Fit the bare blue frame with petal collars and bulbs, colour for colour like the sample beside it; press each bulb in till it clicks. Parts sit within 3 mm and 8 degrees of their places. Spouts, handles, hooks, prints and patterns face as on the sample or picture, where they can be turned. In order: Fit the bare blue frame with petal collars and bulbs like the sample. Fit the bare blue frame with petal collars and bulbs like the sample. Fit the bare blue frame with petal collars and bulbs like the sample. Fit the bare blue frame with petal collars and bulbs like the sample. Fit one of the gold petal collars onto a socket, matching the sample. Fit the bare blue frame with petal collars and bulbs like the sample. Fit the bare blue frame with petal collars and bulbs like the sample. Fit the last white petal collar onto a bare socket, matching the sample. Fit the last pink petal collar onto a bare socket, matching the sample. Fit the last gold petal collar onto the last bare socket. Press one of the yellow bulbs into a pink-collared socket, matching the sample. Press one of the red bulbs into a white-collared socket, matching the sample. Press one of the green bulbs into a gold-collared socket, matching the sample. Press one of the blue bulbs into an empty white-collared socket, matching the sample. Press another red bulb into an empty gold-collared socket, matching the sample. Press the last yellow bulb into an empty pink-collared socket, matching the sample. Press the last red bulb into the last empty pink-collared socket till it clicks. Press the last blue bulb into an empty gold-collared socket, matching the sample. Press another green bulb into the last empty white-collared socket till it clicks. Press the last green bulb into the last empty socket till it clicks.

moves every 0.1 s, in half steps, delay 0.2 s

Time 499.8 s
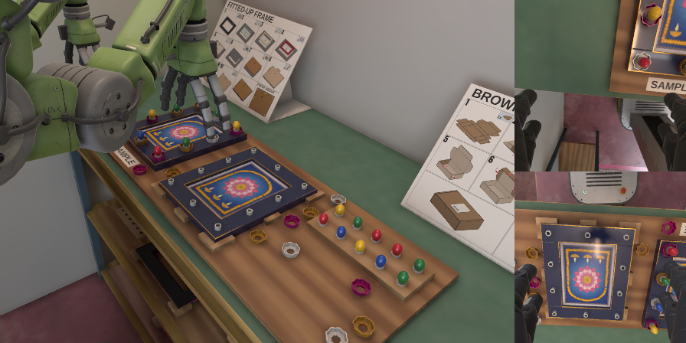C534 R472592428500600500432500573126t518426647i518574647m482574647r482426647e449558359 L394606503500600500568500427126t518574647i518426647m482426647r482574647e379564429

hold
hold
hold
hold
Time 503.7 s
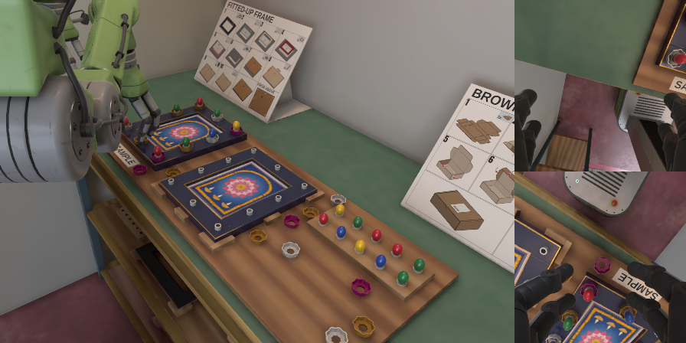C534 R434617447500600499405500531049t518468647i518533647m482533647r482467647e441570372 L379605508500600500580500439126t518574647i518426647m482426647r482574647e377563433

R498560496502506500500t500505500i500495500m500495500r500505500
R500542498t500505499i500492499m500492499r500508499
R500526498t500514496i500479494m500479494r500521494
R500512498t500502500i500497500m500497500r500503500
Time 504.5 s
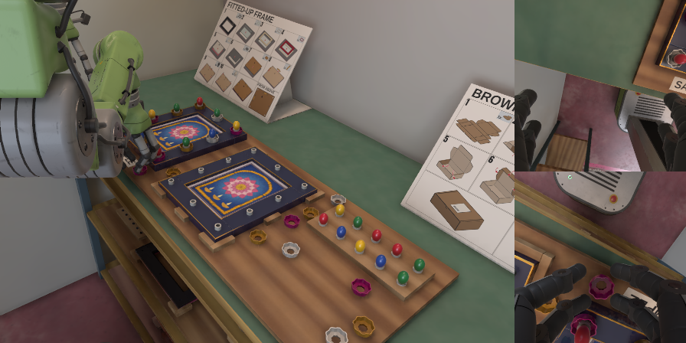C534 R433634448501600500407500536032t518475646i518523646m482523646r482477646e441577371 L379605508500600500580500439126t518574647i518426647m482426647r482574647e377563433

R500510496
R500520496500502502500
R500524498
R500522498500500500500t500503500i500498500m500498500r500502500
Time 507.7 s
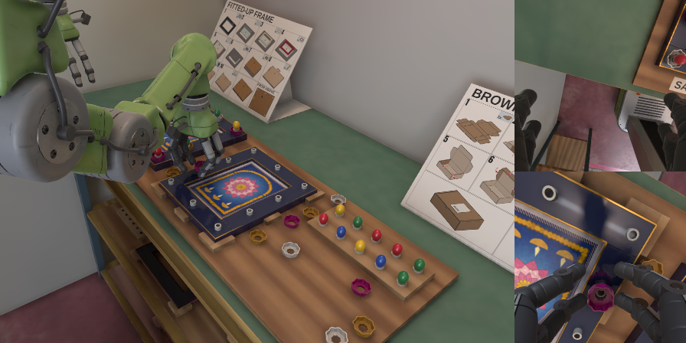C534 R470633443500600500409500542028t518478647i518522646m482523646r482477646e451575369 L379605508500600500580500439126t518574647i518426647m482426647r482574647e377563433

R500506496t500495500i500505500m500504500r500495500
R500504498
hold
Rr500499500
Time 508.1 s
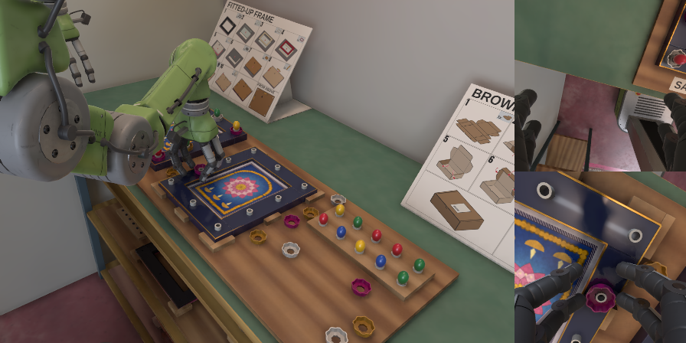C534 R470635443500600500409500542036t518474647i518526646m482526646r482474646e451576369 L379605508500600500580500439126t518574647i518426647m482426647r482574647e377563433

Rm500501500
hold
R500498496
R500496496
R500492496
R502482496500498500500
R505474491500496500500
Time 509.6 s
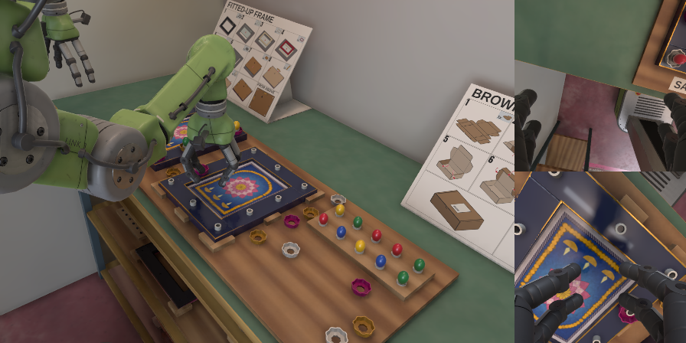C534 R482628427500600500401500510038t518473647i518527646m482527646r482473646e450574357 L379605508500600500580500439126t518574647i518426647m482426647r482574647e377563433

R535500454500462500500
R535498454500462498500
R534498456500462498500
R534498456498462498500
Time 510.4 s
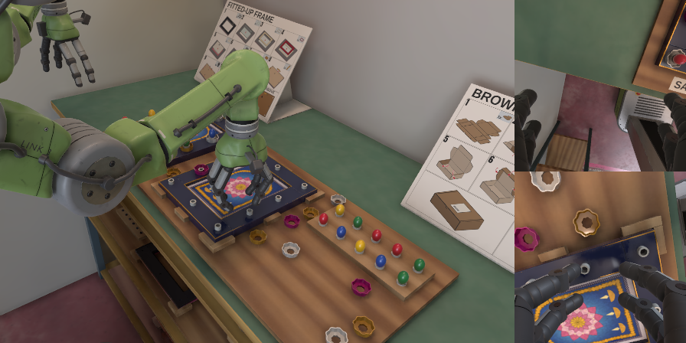C534 R497628408499600500411499455038t518473647i518527646m482527646r482473646e448571349 L379605508500600500580500439126t518574647i518426647m482426647r482574647e377563433

R540510445500466500500
R537518450498472500500
R524522465498480498500
R512522483500488498500
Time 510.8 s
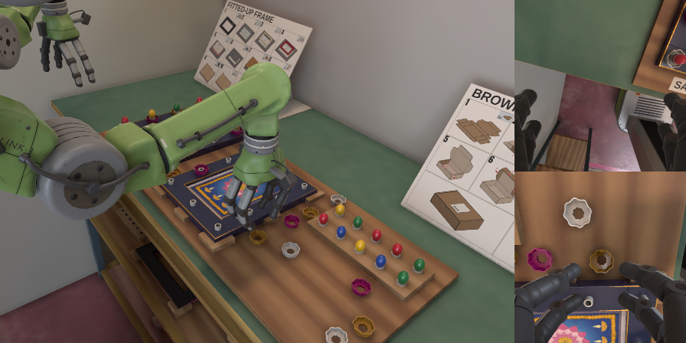C534 R506630397499600500425500434038t518473647i518527646m482527646r482473646e448570347 L379605508500600500580500439126t518574647i518426647m482426647r482574647e377563433

R503514494
hold
hold
hold
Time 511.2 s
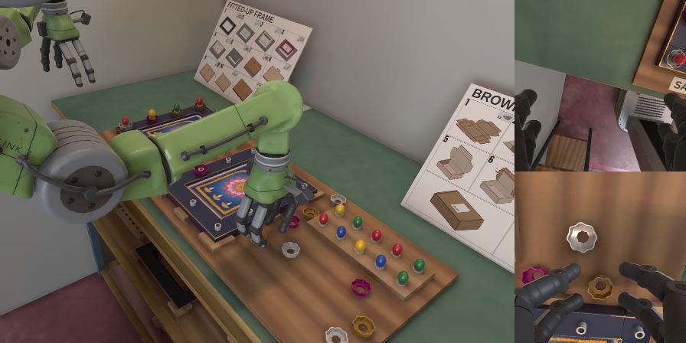C534 R509634394500600500430500428038t518473647i518527646m482527646r482473646e448571347 L379605508500600500580500439126t518574647i518426647m482426647r482574647e377563433

hold
R500510498
R500522500
R500526500
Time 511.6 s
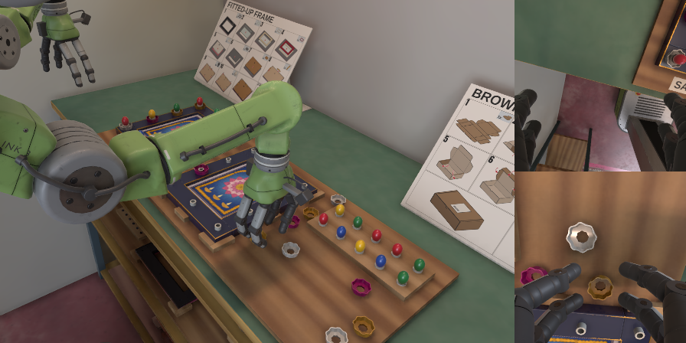C534 R508635394500600500430500428038t518473647i518527646m482527646r482473646e448572347 L379605508500600500580500439126t518574647i518426647m482426647r482574647e377563433

R500522500t500503500i500498500m500498500r500502500
R498514498t500505500i500496500m500495500r500505500
R498506498t500504500i500496500
R500502498t500501500i500499500m500498500r500502500
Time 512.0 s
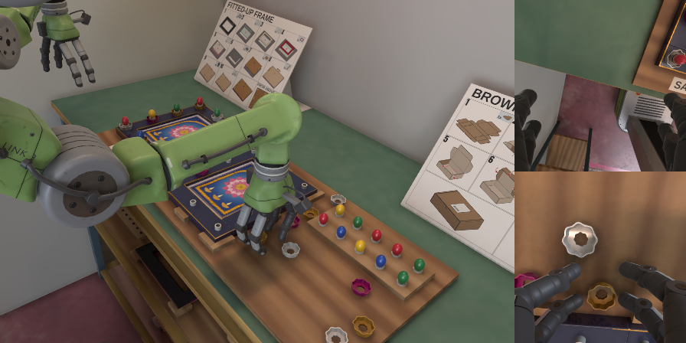C534 R509640395500600500430500428034t518476647i518526646m482526646r482474646e448573347 L379605508500600500580500439126t518574647i518426647m482426647r482574647e377563433

Rt500501500i500498500m500499500r500501500
R500496498m500499500r500501500
R500490498
R498476500500502500500
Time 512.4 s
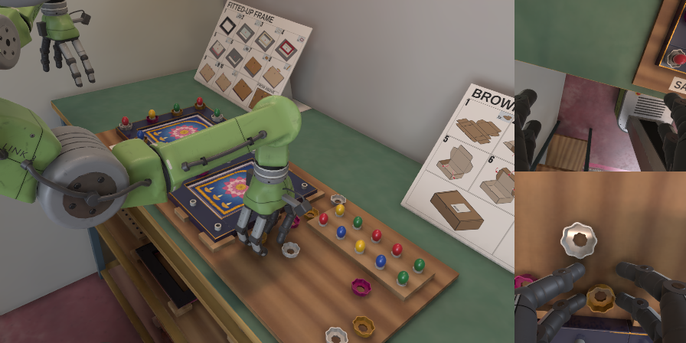C534 R509640395500600500430500428029t518478646i518523646m482523646r482477646e448573347 L379605508500600500580500439126t518574647i518426647m482426647r482574647e377563433

R497462506500506500500
R495452529500514500500
R494450555500524500500
R494462577500532500500
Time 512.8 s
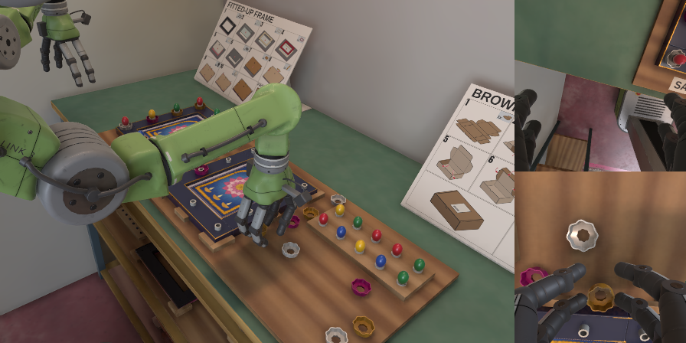C534 R508633397500600500427500432028t518478646i518523646m482523646r482477646e449571348 L379605508500600500580500439126t518574647i518426647m482426647r482574647e377563433

R493480585500536500500
R491492585500540502500
R490496579502540502500
R490498575502540500500
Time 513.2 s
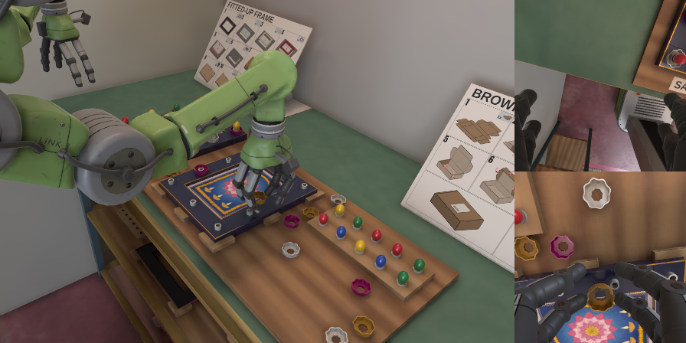C534 R507628415500600499412500453028t518478646i518523646m482523646r482477646e456571357 L379605508500600500580500439126t518574647i518426647m482426647r482574647e377563433

R490498574502540500500
R490498574502540500500
R492498573502540500500
R492498575502540500500
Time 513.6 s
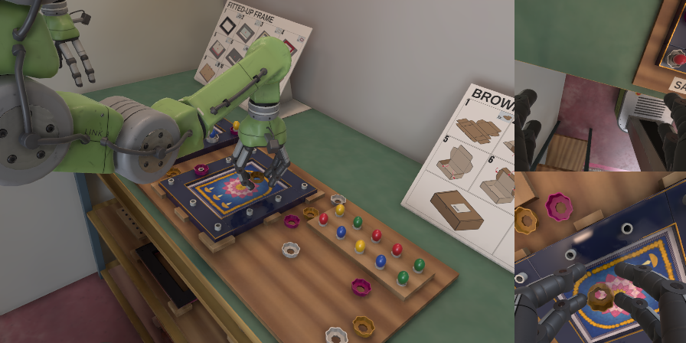C534 R505627431500600499402500481028t518478646i518523646m482523646r482477646e461571368 L379605508500600500580500439126t518574647i518426647m482426647r482574647e377563433

R490500579502540500500
R489500588502540500500
R490500592502538500500
R491500587502532500500
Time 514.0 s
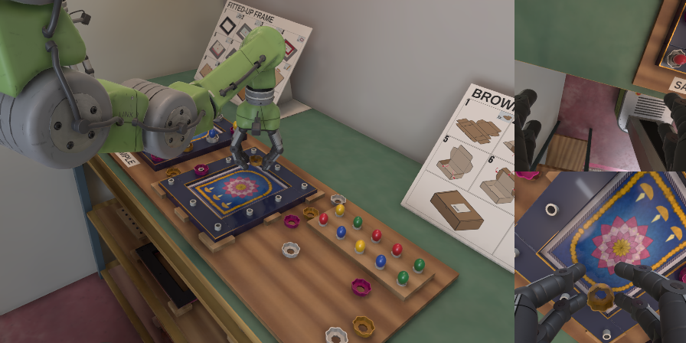C534 R503628449500600499401500511028t518478646i518523646m482523646r482477646e465568382 L379605508500600500580500439126t518574647i518426647m482426647r482574647e377563433

R494502577502524500500
R496506555502516500500
R497508532502508500500
R499506512502504500500
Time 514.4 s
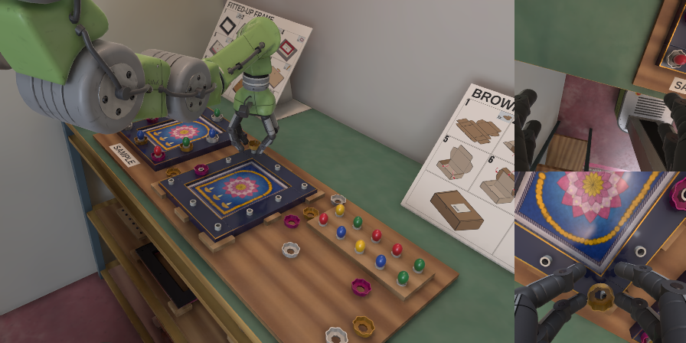C534 R501629466500600499404500529028t518478646i518523646m482523646r482477646e469562396 L379606508500600500580500439126t518574647i518426647m482426647r482574647e377563433

hold
hold
hold
hold
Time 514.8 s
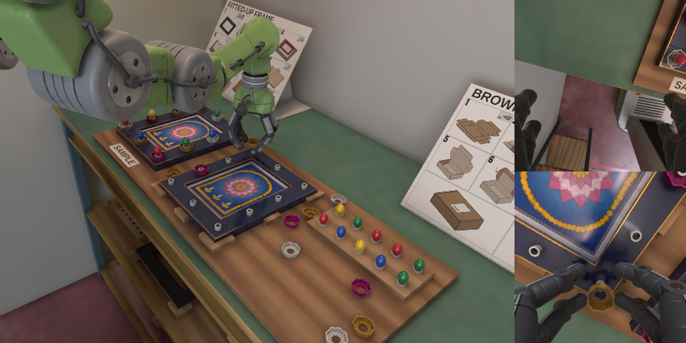C534 R501630468500600499405500531028t518478646i518523646m482523646r482477646e469562398 L379605508500600500580500439126t518574647i518426647m482426647r482574647e377563433

R500506496
R500516496
R500518496
R500514496
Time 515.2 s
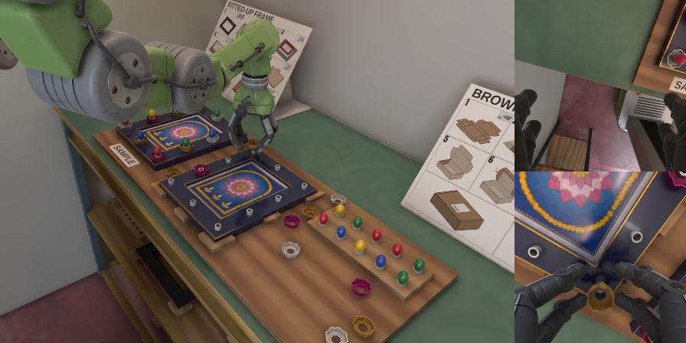C534 R501631468500600500405500531028t518478646i518523646m482523646r482477646e469562398 L379605508500600500580500439126t518574647i518426647m482426647r482574647e377563433

R500510496
R500508496t500496500i500503500m500503500r500497500
R500506498t500495500i500505500m500505500r500495500
R500504498m500504500r500496500
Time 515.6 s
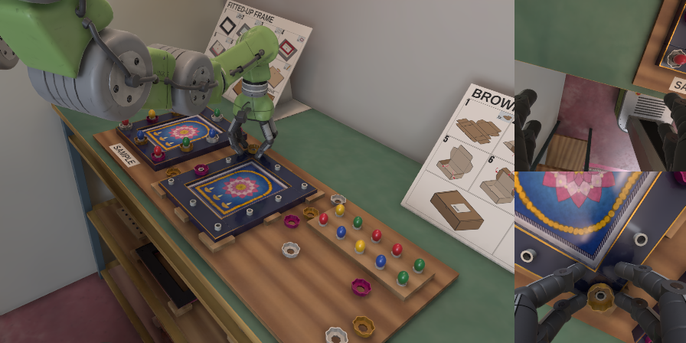C534 R501634467500600499405500531029t518477647i518523646m482523646r482477646e469563398 L379605508500600500580500439126t518574647i518426647m482426647r482574647e377563433

hold
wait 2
R500496498
R500492498
R502482496
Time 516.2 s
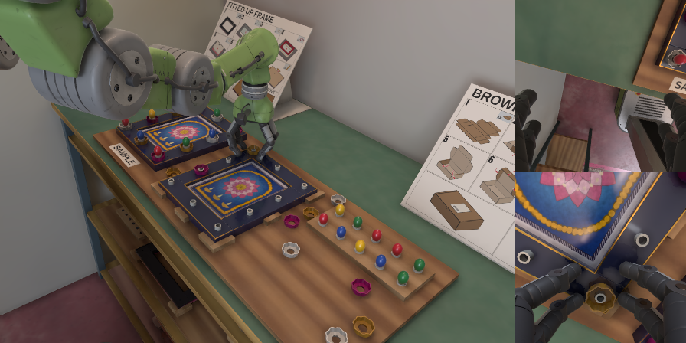C534 R501635468500600500405500531038t518473647i518527646m482527646r482473646e469563398 L379605508500600500580500439126t518574647i518426647m482426647r482574647e377563433

R501474490500502498500
R505472467500504500500
R510478441500506500500
R517486416500508500500
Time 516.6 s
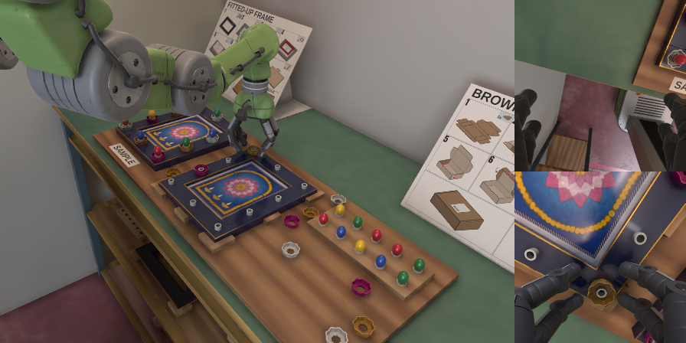C534 R501631467501600500405501532038t518473647i518527646m482527646r482473646e468564395 L379605508500600500580500439126t518574647i518426647m482426647r482574647e377563433

R520492401500512500500
R521498393500516500500
R521500391498518500500
R521500393498518500500
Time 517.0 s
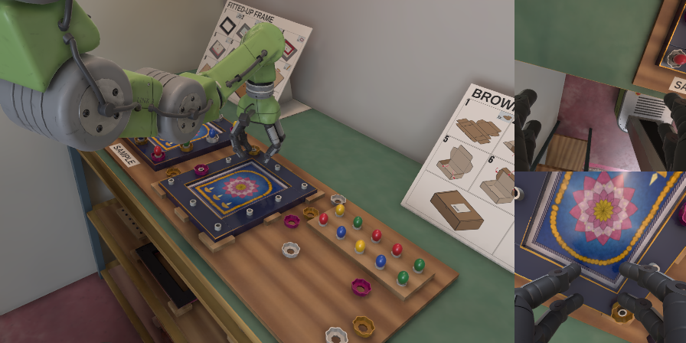C534 R505628449501600501408500539038t518473647i518527646m482527646r482473646e465571379 L379605508500600500580500439126t518574647i518426647m482426647r482574647e377563433

R521500393498520500500
R521502391498520500500
R521502393498520500500
R521502393498520500500
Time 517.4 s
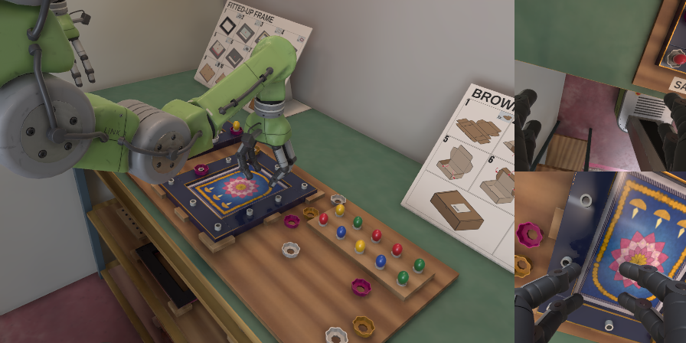C534 R509628427501600501414500552038t518473647i518527646m482527646r482473646e461575364 L379605508500600500580500439126t518574647i518426647m482426647r482574647e377563433

R521502393498520500500
R521504393500518500500
R521506397500514500500
R519514412498510500500
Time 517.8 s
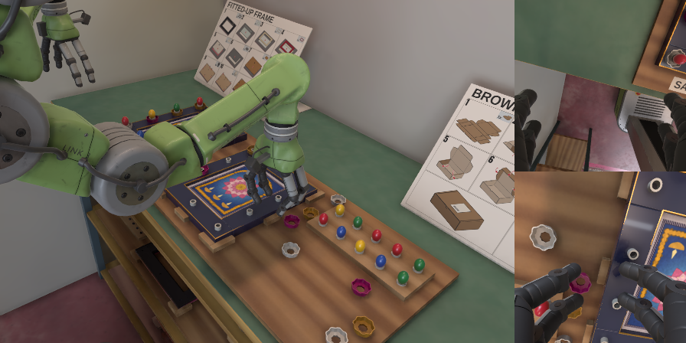C534 R514628404500600501423500563038t518473647i518527646m482527646r482473646e455577353 L379605508500600500580500439126t518574647i518426647m482426647r482574647e377563433

R515522430498508500500
R507526457498506500500
R504522479
R501512492
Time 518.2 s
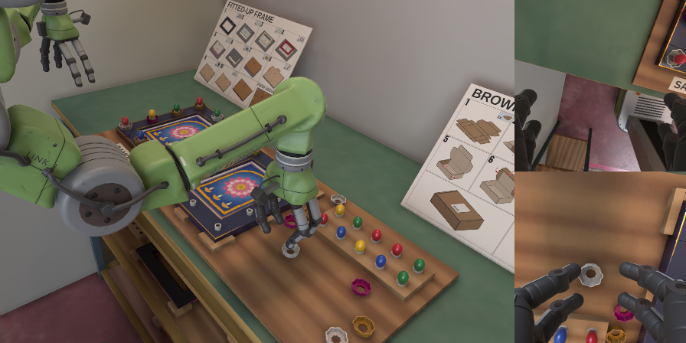C534 R517632388500600501427499569038t518473647i518527646m482527646r482473646e451578348 L379605508500600500580500439126t518574647i518426647m482426647r482574647e377563433

hold
hold
hold
hold
R500510498
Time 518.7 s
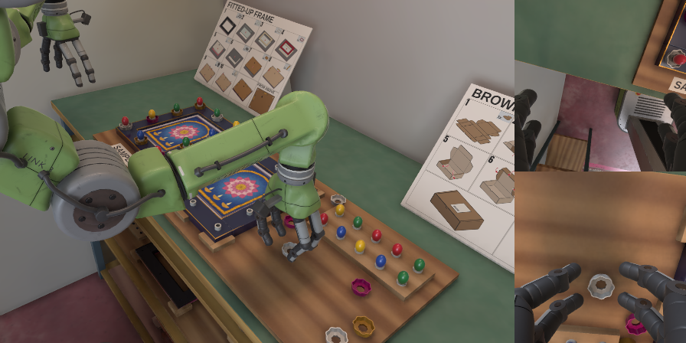C534 R518634386500600500428500569038t518473647i518527646m482527646r482473646e451579348 L379605508500600500580500439126t518574647i518426647m482426647r482574647e377563433

R500522498
R498526498
R498522496t500503500i500498500m500497500r500503500
R500514496t500505500i500496500m500496500r500505500
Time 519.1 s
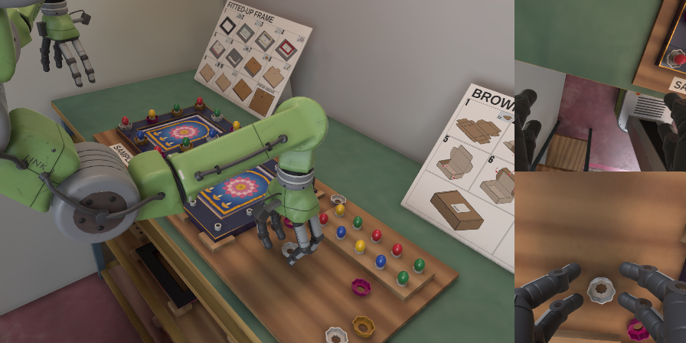C534 R518638386500600500428500569038t518473647i518527646m482527646r482473646e451580348 L379605508500600500580500439126t518574647i518426647m482426647r482574647e377563433

R500506498t500504500i500496500m500496500r500504500
R500502498t500501500i500499500m500498500r500502500
R498500498t500501500i500499500m500498500r500502500
R498496498i500499500
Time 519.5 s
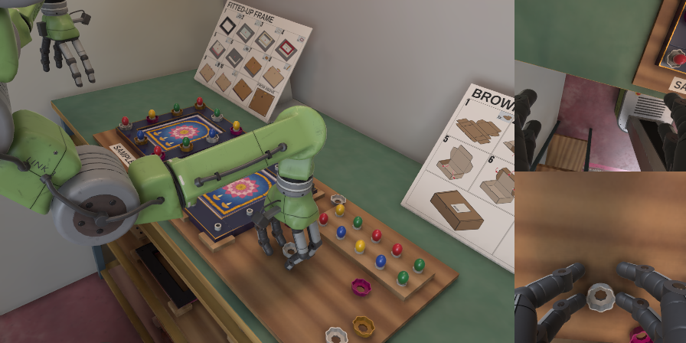C534 R518640386500600500428500569031t518477646i518524646m482523646r482477646e451581348 L379605508500600500580500439126t518574647i518426647m482426647r482574647e377563433

R500492498
R500480500i500498500r500500501
R498468504500502500500r500499500
R494456521500504500500
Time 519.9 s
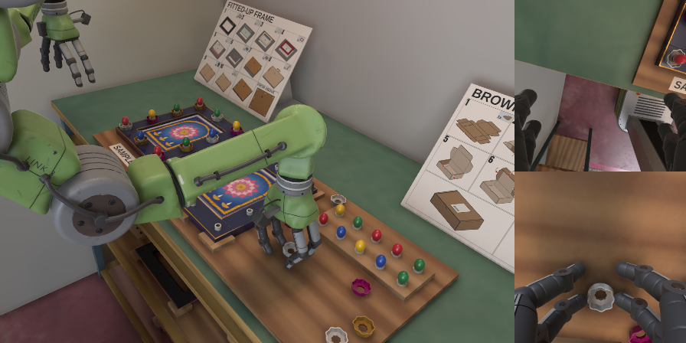C534 R518638386500600500428500569029t518478646i518523646m482522646r482478647e451580348 L379605508500600500580500439126t518574647i518426647m482426647r482574647e377563433

R492452541500506500500
R489460568500510500500
R487476586500512500500
R486488594500512500500r500501500
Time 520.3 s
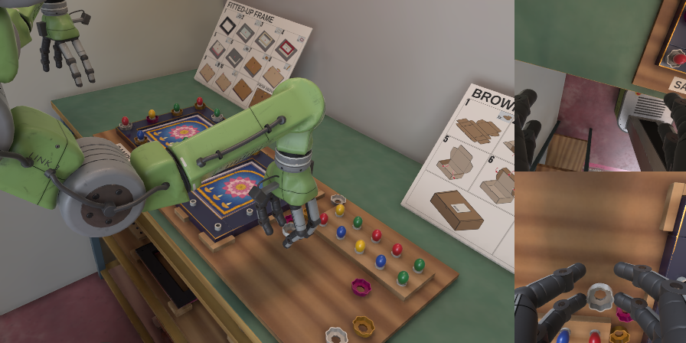C534 R516629395501600500431500573028t518478646i518522646m482522646r482477647e454578351 L379605508500600500580500439126t518574647i518426647m482426647r482574647e377563433

R486498592500512500500
R486502580502510500500
R489504564502506500500
R492506541
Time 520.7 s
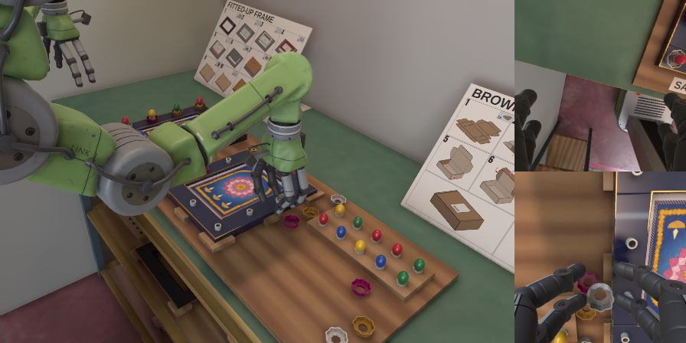C534 R514628414501600499438501578028t518478646i518522646m482522646r482478647e460577360 L379605508500600500580500439126t518574647i518426647m482426647r482574647e377563433

R494506523
R497504508
hold
hold
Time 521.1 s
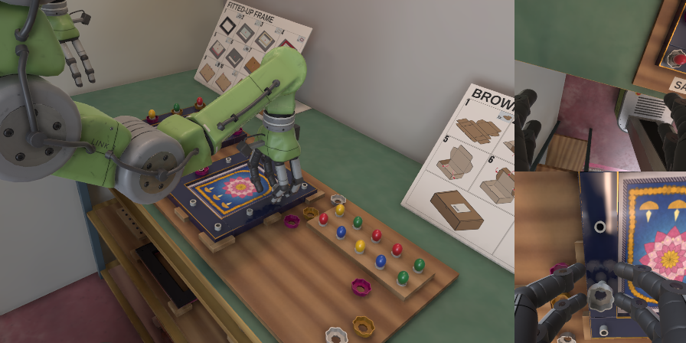C534 R512629421501600499439501579028t518478646i518522646m482522646r482478647e461577364 L379605508500600500580500439126t518574647i518426647m482426647r482574647e377563433

hold
R500508500
R500516500
R500518500
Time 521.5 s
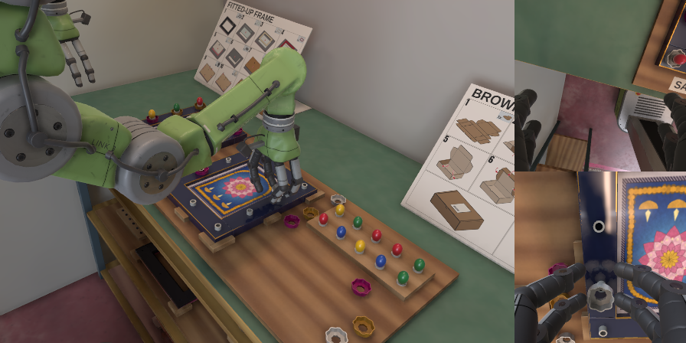C534 R512630421501600500438501579028t518478646i518522646m482522646r482478647e461578363 L379605508500600500580500439126t518574647i518426647m482426647r482574647e377563433

R500514498
R500510498
R500510498t500497500i500503500m500503500r500497500
R500508498t500495500i500505500m500505500r500495500
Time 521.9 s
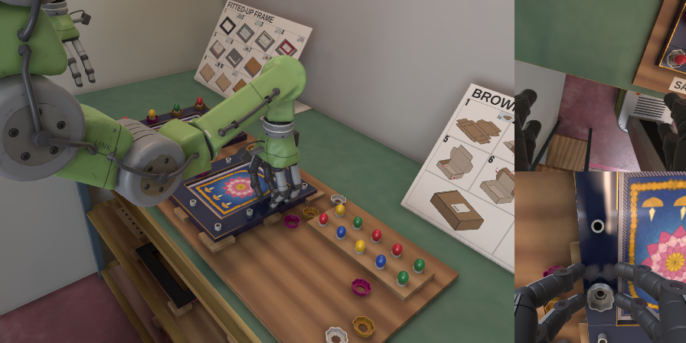C534 R512634421501600500438501579028t518478646i518522646m482522646r482478647e461579363 L379605508500600500580500439126t518574647i518426647m482426647r482574647e377563433

R500504498t500495500
hold
hold
hold
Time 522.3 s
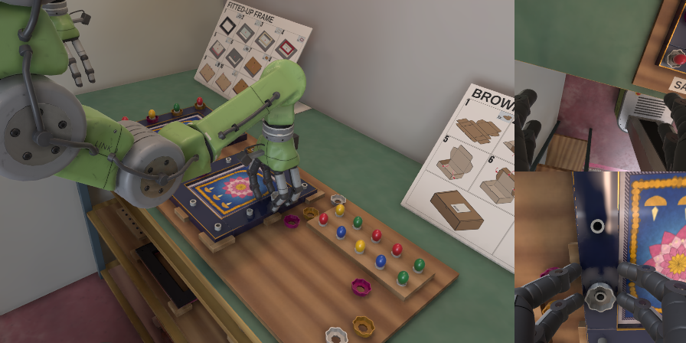C534 R513635421501600500438501579038t518473647i518527646m482527647r482473647e461579363 L379605508500600500580500439126t518574647i518426647m482426647r482574647e377563433

R498496498
R500492498
R502482498
R510474499500502502500
R535474506
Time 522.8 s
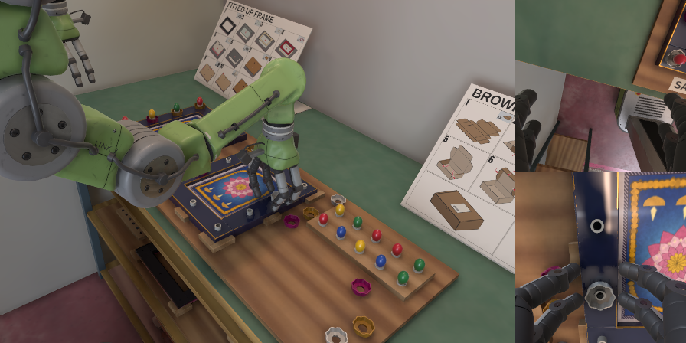C534 R513633421501600500439501579038t518473647i518527646m482527647r482473647e461579364 L379605508500600500580500439126t518574647i518426647m482426647r482574647e377563433

R564478513500504500500
R589486521500508500500
R605494525500510500500
R611498524502510500500
